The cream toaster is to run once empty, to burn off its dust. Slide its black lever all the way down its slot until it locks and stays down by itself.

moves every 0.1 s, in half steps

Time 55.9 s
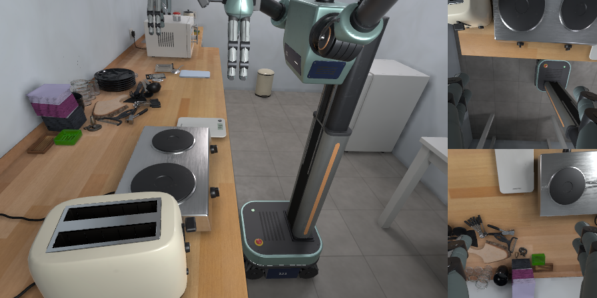C534 R446535493500600500503500400126t500425646i512574647m488574647e514503526 L507535392500600500497500600126t500575645i512426647m488426647e587474382

R507500505 L503498503t500499500i500501500m500501500
L502502499497504500500t500491500i500509500m500509500
L499510493493510501500t500488500i500512500m500512500
L498520486487518500500t500489500i500511500m500511500
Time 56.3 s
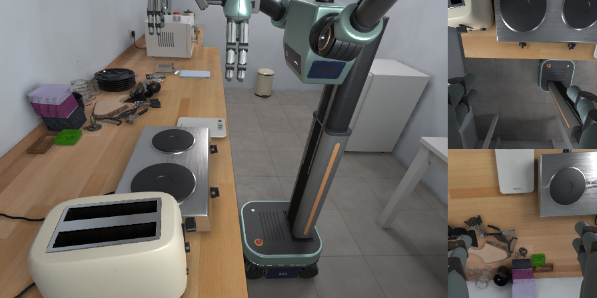C534 R446535493500600500503500400126t500425646i512574647m488574647e514503526 L507536391500600498501502600116t500567646i512434647m488434647e586474382

L496528480483526499500t500492500i500511500m500511500
L495534475479530497500t500494500i500511500m500511500
L494536474479530497500t500494500i500511500m500511500
L495536475479530497500t500494500i500504500m500504500
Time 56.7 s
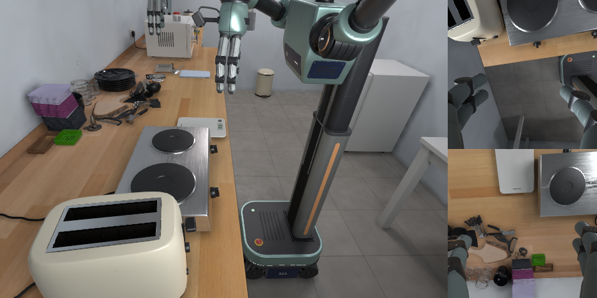C534 R446535493500600500503500400126t500425646i512574647m488574647e514504526 L505544384500598482524517596091t500557646i512449647m488449647e583476381

L495536473479530494500t500493500i500504500m500504500
L495536473481530493500i500499500m500499500
L495536473481530493500t500496500i500507500m500507500
L495538473479532491500t500500499i500502500m500502500
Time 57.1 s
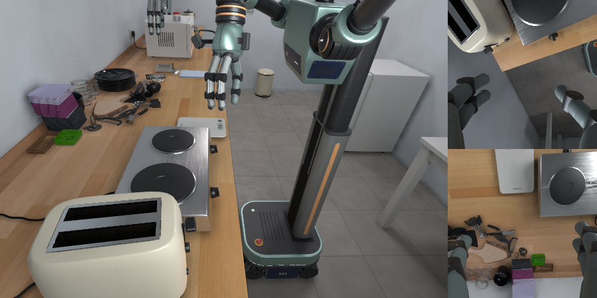C534 R446535493500600500503500400126t500425646i512574647m488574647e514504526 L503553377500595468546528584081t500551646i512452647m488452647e580479378

L495538473481530490500t500499500
L495536473481530490500t500486499i500509499m500509499
L494536471481530487500t500498500i500499500m500499500
L494540471483530486500t500495500i500504500m500504500
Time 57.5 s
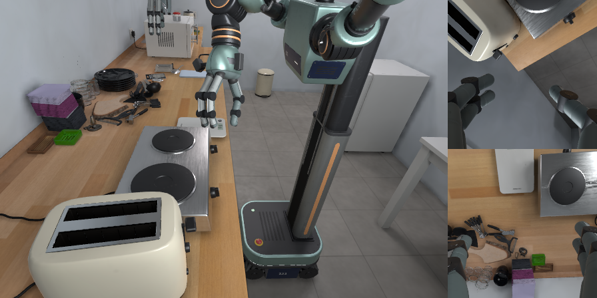C534 R446535493500600500503500400126t500425646i512574647m488574647e514504526 L501560371499590457563533570070t500543646i512457647m488457647e575482376

L494538471483530486500t500505500i500496500m500496500
L494540471484530485500i500497500m500497500
L494540471484528485500
L492540470484528485500t500502500
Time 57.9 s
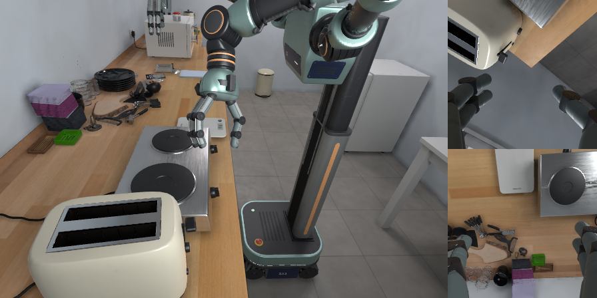C534 R446535493500600500503500400126t500425646i512574647m488574647e514504526 L499570363499584446582532548078t500548646i512453647m488453647e570486375

L494538468484528482500
L494538468486528480500
L494540468487530479500
L494542468490530479500
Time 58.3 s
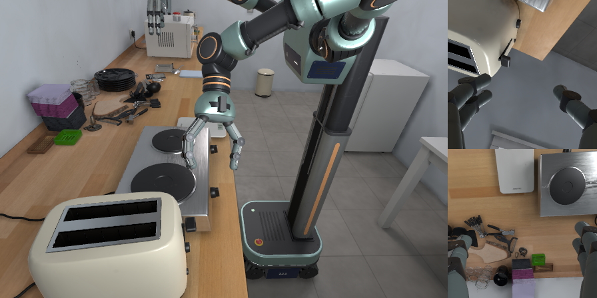C534 R446535493500600500503500400126t500425646i512574647m488574647e514504526 L497579356499579438594522526079t500549646i512453647m488453647e564490374

L494542468490528479500
L494536471493524482500
L496526477495518485500
L501514489498512491500
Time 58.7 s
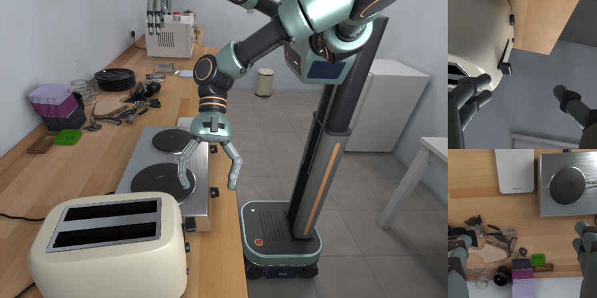C534 R446535493500600500503500400126t500425646i512574647m488574647e514504526 L495586350498576435599511511079t500549646i512453647m488453647e559494373

R507498505 L503504497
hold
hold
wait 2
L503496503
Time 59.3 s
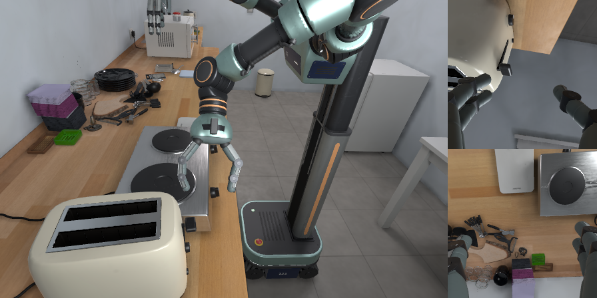C534 R446535493500600500503500400126t500425646i512574647m488574647e514504526 L495587350498576435599510508079t500549646i512453647m488453647e559494373

L504494505
hold
hold
L504496502
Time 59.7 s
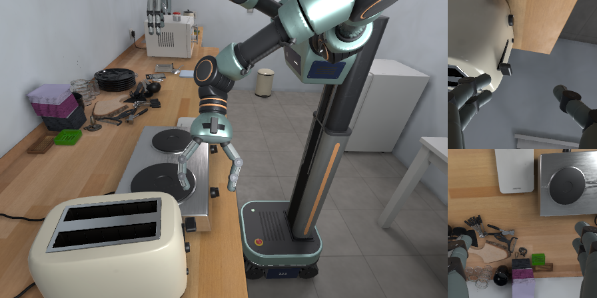C534 R446535493500600500503500400126t500425646i512574647m488574647e514504526 L495587350498576435599510508079t500549646i512453647m488453647e559494373

R507500505 L504496502
L506496500
L508498488
L512500474
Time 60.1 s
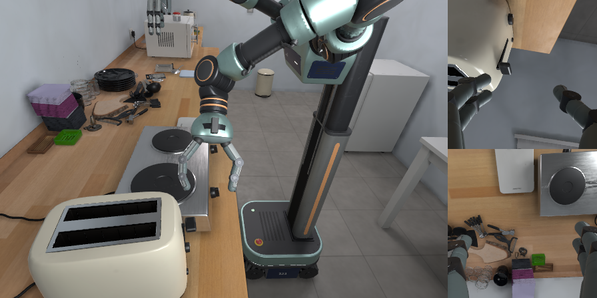C534 R446535493500600500503500400126t500425646i512574647m488574647e514503526 L496587349498576435599510508079t500549646i512453647m488453647e561496372

L514502464
L515504459
L515512459499500498500
L516518463
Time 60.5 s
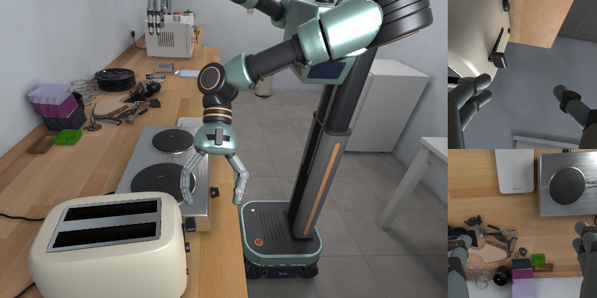C534 R446535493500600500503500400126t500425646i512574647m488574647e514503526 L498589340498576435599509508079t500549646i512453647m488453647e568505366

L513526473
L510532484
L506536492
L504532499
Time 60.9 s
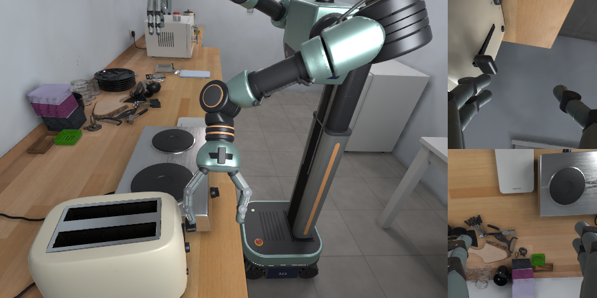C534 R446535493500600500503500400126t500425646i512574647m488574647e514503526 L500596335499576435599509508079t500549646i512453647m488453647e568510364

L504532502
L505538503
L504544502
L503546503
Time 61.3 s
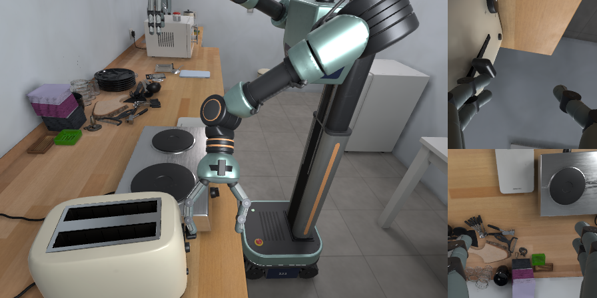C534 R446535493500600500503500400126t500425646i512574647m488574647e514503526 L500603335498575434599510508079t500549646i512452646m488453647e562508367

L503546503
L504546502
L504544502
L504538502
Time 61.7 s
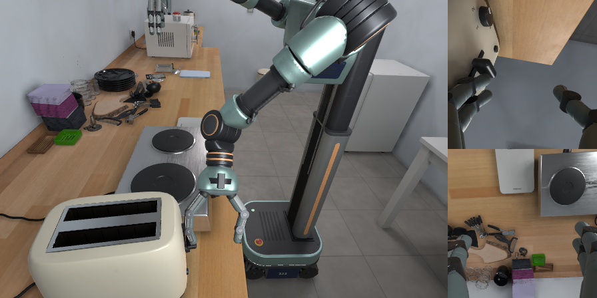C534 R446535494500600500503500400126t500425646i512574647m488574647e514503526 L500612335498575434599510508079t500549646i512452646m488453647e554508370

L504530502
L503518503
hold
hold
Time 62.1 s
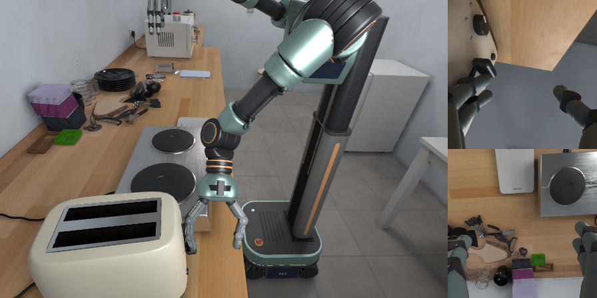C534 R446535494500600500503500400126t500425646i512574647m488574647e514503526 L500616335498575434599511509079t500549646i512452646m488453647e550509371

L503508503502500496500
hold
hold
L508498503502500493500
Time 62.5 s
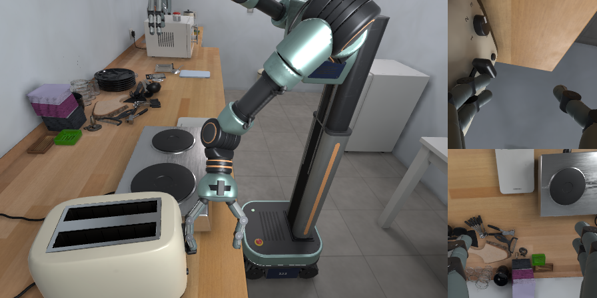C534 R446535494500600500503500400126t500425646i512574647m488574647e514503526 L500616335498575434599511509079t500549646i512452646m488453647e550509372

L514486504502500490500
L525472505503500485500i500502501
L535456507503500479500t500504500i500498501m500495500
L543450510505500475500t500513500i500488500m500487500
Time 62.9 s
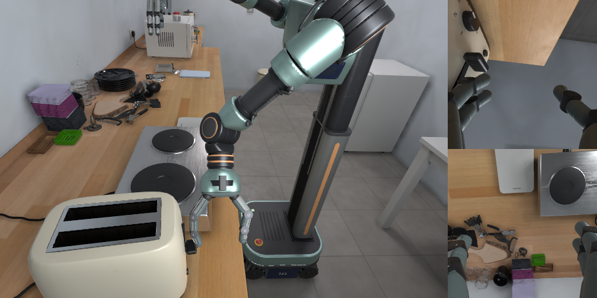C534 R446536493500600500503500400126t500425646i512574647m488574647e514503526 L503611336505576436600501509081t500549646i512452647m488452647e556508369

L550452512505500472500t500520500i500481500m500480500
L553458510505500472500t500519500i500479499m500482500
L552464508505500472500t500513500i500485499m500488500
L552468508504500473500m500492499
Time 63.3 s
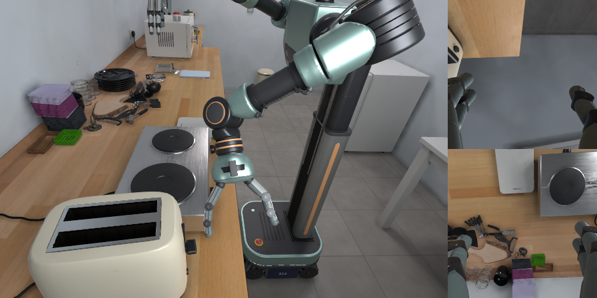C534 R446535493500600500503500400126t500425646i512574647m488574647e514503526 L514603338520577439598481508125t500572646i512428647m488430647e567511364

L550472510502500475500t500504500
L542478509502500480500
L531484505501498486500
L518490503
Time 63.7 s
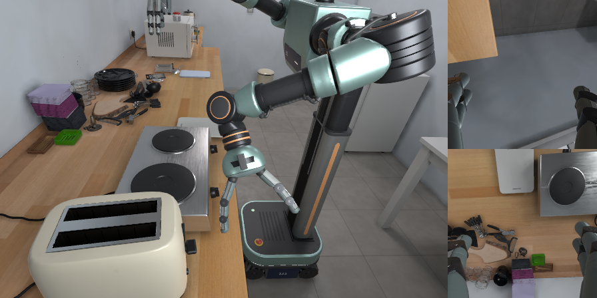C534 R446535493500600500503500400126t500425646i512574647m488574647e514503526 L522598339531574441594467508126t500576646i512426646m488426646e573517362

hold
hold
hold
hold
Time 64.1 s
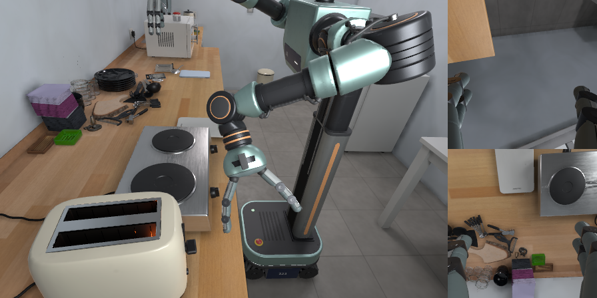C534 R446535493500600500503500400126t500425646i512574647m488574647e514503526 L523598339532574441594466508126t500576646i512426646m488426646e574518362

hold
L507496502
hold
hold
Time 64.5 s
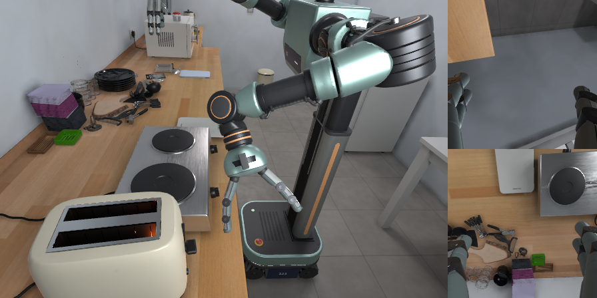C534 R446535493500600500503500400126t500425646i512574647m488574647e514503526 L523598339532574441594466508126t500576646i512426646m488426646e575519361

hold
hold
hold
hold
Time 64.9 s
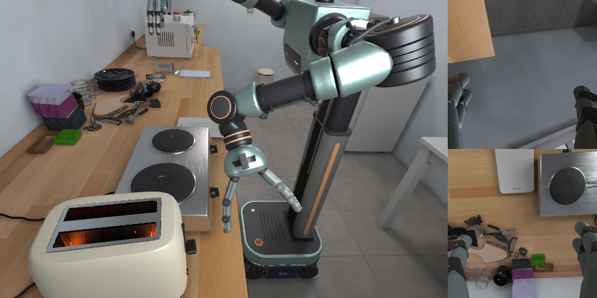C534 R446535493500600500503500400126t500425646i512574647m488574647e514503526 L523598339532574441594466508126t500576646i512426646m488426646e575519361

hold
hold
hold
hold
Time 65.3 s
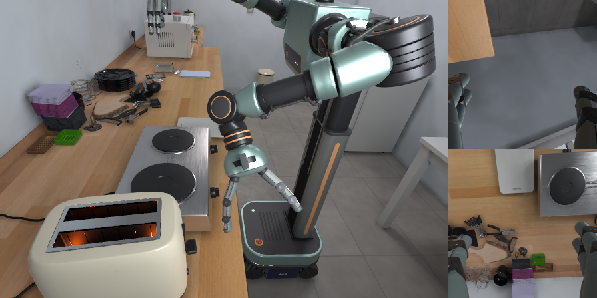C534 R446535493500600500503500400126t500425646i512574647m488574647e514503526 L523598339532574441594466508126t500576646i512426646m488426646e575519361

done
